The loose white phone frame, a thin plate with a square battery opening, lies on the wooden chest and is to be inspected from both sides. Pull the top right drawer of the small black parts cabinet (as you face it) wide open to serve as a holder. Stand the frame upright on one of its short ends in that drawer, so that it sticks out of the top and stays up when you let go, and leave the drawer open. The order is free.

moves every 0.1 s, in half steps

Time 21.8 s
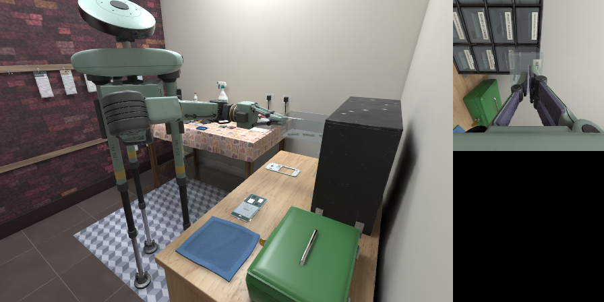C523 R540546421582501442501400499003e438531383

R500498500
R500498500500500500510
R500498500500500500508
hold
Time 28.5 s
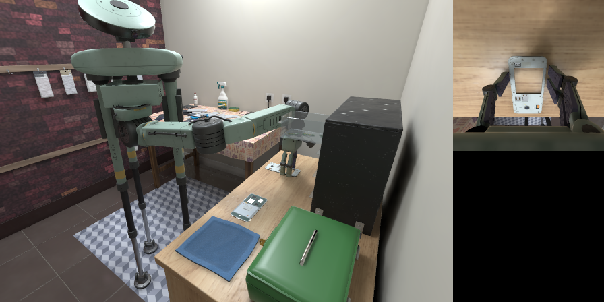C523 R563608458500600500443500418068e485555413

hold
hold
hold
R500500500500500500496
hold
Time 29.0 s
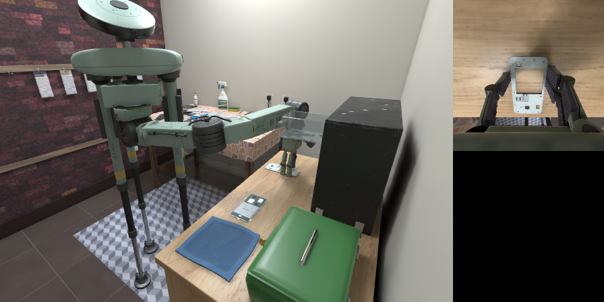C523 R563608458500600500443500418067e485555413

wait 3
R500498500
R500494500
R500482500500500498500
R500468500498500496500
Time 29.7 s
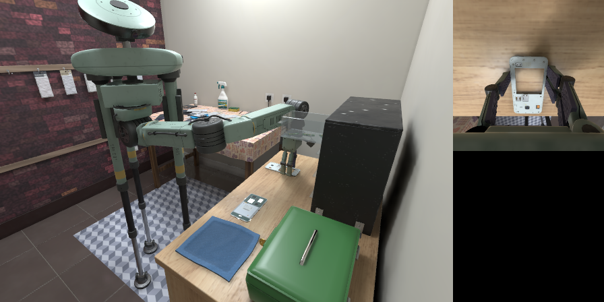C523 R563606458500600500443500418067e485555413

R496450500495500493500
R494436501490500487500
R492424499486500480500
R490420499481500474500
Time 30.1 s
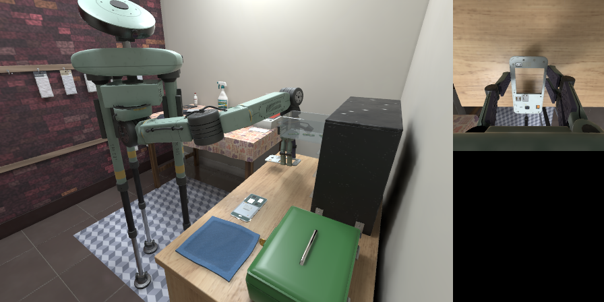C523 R561594458510599493443500418067e482546411

R490420499480500470500
R488416499478500468500e471446489
R486416500478500468500
R486416500476500468500
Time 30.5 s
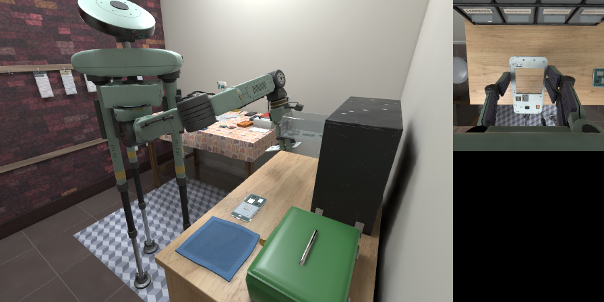C523 R559577458531593479443500418067e476535409

R488416499476500468500e474450499
R488416499478500466500e484472498
R488418499478500468500e484476498
R488418501478500468500e488478501
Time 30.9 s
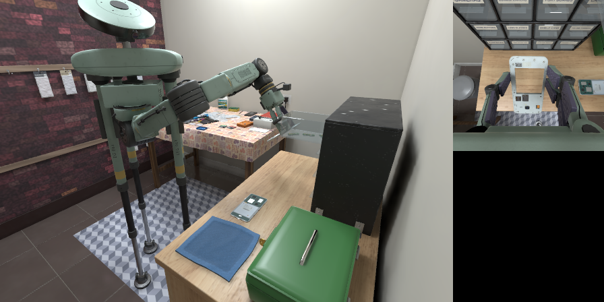C523 R556560458551578465443500418067e471527408

R486414502476502467500e490480503
R486418500478502468500e486474504
R488416499478500468500e482470504
R488414497476500467500e488482501
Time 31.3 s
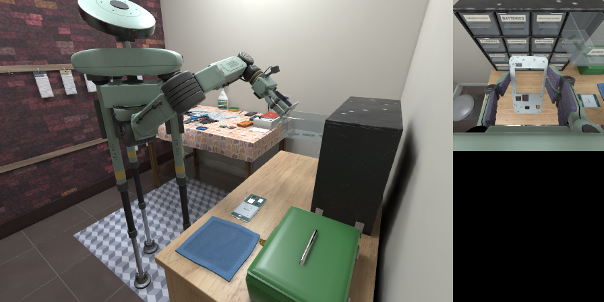C523 R554542458567558454443500418067e468522409

R487416491476500467500e486484498
R490418479478500466500e483492488
R491418459478500468500e475500475
R493418440478500468500e459498462
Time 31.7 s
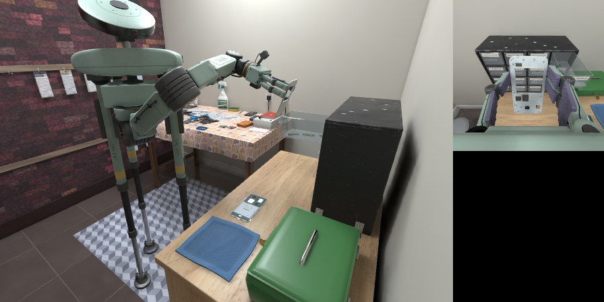C523 R551525454578533446443500418067e465520406

R496422426476500468500e454508453
R493426422478500468500e456522447
R489446419481500472500e449526443
R481464418483500476500
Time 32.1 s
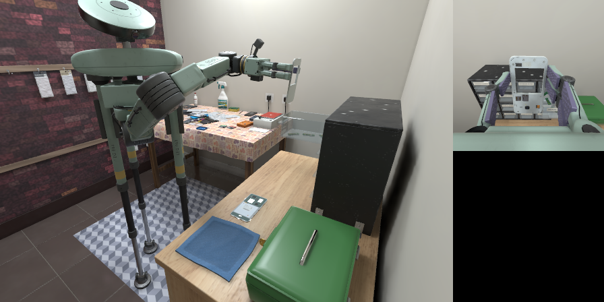C523 R549510438582508443443500418067e455523396

R475484420488500481500
R472500429492500487500
R475508438495502491500
R479508454495502493500
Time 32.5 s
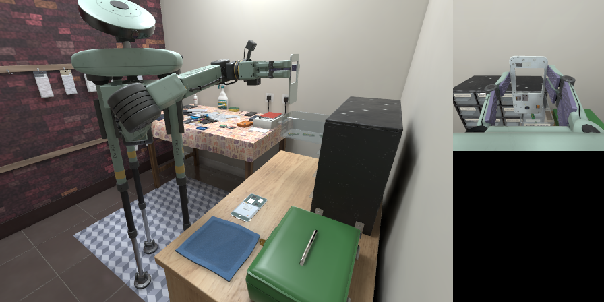C523 R544509423582494443443500418067e442529386

R489506473
R494504487
hold
hold
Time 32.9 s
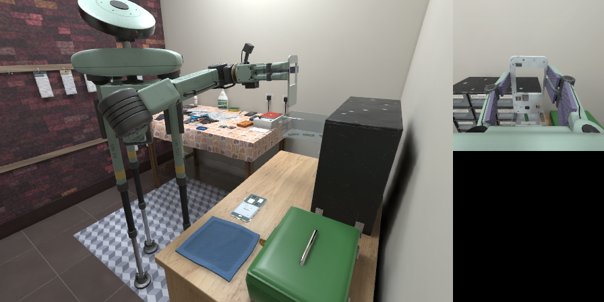C523 R542509419582492443443500418067e438530383

hold
R500504500
R500510500
R500524500
R500538500498500500500
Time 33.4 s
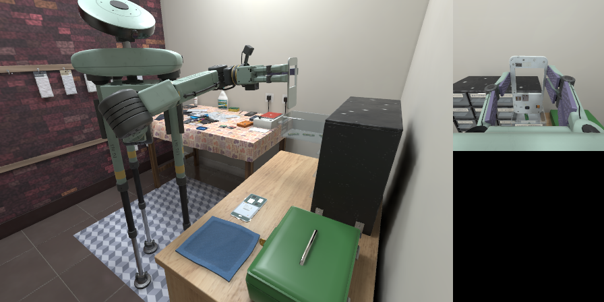C523 R542512419582492443443500418067e438531383

R500548500
R500552500
R500550500500500502500
R500546500
